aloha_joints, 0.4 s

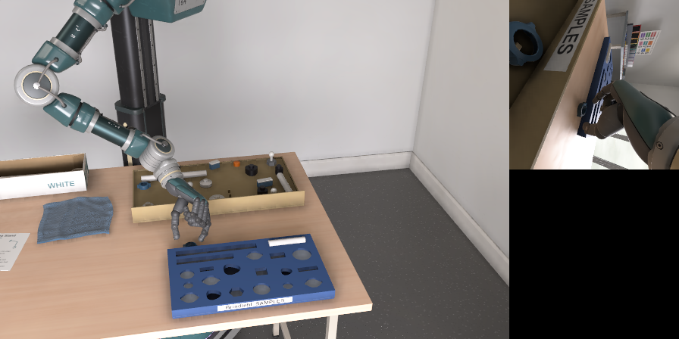R joints -24 48 -33 103 -47 -47 47, 331 -331 776, 28 -64 -71, 91 40 0, 29, tips 15 17 124, 15 77 125, 6 44 75, -10 40 66, -21 39 60. Torso joints 841. Base. Camera 1059 -1209 1600, -46 74 -49, 85 52 0
[-0.421, 0.830, -0.570, 1.796, -0.820, -0.824, 0.822, 0.30, 0.015, 0.017, 0.124, 0.015, 0.077, 0.125, 0.006, 0.044, 0.075, -0.010, 0.040, 0.066, -0.021, 0.039, 0.060, 0.841, 0.000, 0.000, 0.000]

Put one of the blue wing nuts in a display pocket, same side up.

[-0.408, 0.818, -0.572, 1.770, -0.828, -0.810, 0.826, 0.29, 0.015, 0.017, 0.124, 0.015, 0.077, 0.125, 0.006, 0.044, 0.075, -0.010, 0.040, 0.066, -0.021, 0.039, 0.060, 0.841, 0.000, 0.000, 0.000]
